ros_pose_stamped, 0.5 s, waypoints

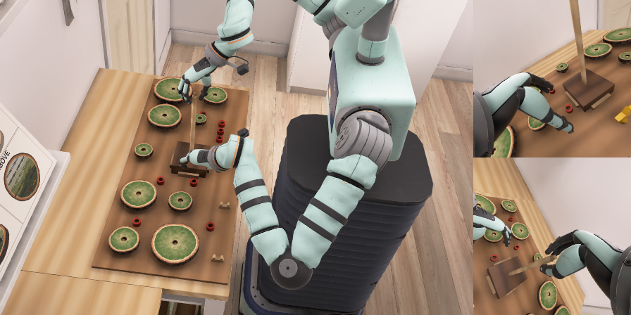R 453 29 261, 0 -1 -100, 92 40 0, 20, tips 12 23 104, 20 56 105, 5 56 106. L 415 130 111, -3 -38 -93, -100 10 0, 76, tips 12 5 105, 18 -84 106, 4 -83 106. Base. Camera 347 1019 1083, -2 -69 -72, -99 -8 10
right_pose: {position: {x: 0.4528, y: 0.0290, z: 0.2605}, orientation: {x: 0.546, y: 0.838, z: -0.006, w: 0.005}}
right_gripper: {position: 0.0204}
right_thumb: {thumb_x: 0.0123, thumb_y: 0.0232, thumb_z: 0.1043}
right_index: {index_x: 0.0203, index_y: 0.0561, index_z: 0.1054}
right_middle: {middle_x: 0.0054, middle_y: 0.0562, middle_z: 0.1055}
left_pose: {position: {x: 0.4146, y: 0.1300, z: 0.1111}, orientation: {x: 0.660, y: -0.726, z: 0.130, w: 0.141}}
left_gripper: {position: 0.0764}
left_thumb: {thumb_x: 0.0125, thumb_y: 0.0052, thumb_z: 0.1048}
left_index: {index_x: 0.0182, index_y: -0.0841, index_z: 0.1056}
left_middle: {middle_x: 0.0038, middle_y: -0.0834, middle_z: 0.1057}
base: {forward: 0.0000, left: 0.0000, turn_left: 0.000}

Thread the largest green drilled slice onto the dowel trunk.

right_pose: {position: {x: 0.4543, y: 0.0276, z: 0.2603}, orientation: {x: 0.343, y: 0.939, z: 0.001, w: -0.001}}
right_gripper: {position: 0.0207}
right_thumb: {thumb_x: 0.0124, thumb_y: 0.0232, thumb_z: 0.1043}
right_index: {index_x: 0.0201, index_y: 0.0567, index_z: 0.1046}
right_middle: {middle_x: 0.0054, middle_y: 0.0561, middle_z: 0.1056}
left_pose: {position: {x: 0.4146, y: 0.1298, z: 0.1111}, orientation: {x: 0.660, y: -0.726, z: 0.129, w: 0.141}}
left_thumb: {thumb_x: 0.0128, thumb_y: 0.0049, thumb_z: 0.1047}
left_index: {index_x: 0.0181, index_y: -0.0841, index_z: 0.1056}
left_middle: {middle_x: 0.0039, middle_y: -0.0837, middle_z: 0.1057}
base: {forward: 0.0000, left: 0.0001, turn_left: 0.000}
